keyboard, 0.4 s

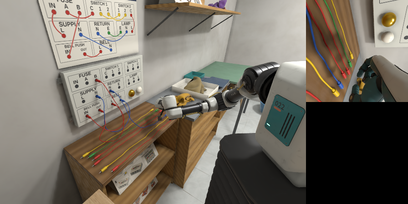R 75 536 904, 39 73 56, -79 -5 61, 10, tips 17 30 106, 18 65 108, 6 43 74, -10 40 66, -21 39 60. Base. Camera 1404, 0 47 88, 100 0 0

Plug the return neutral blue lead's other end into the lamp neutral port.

> d5 f25 w5 l1
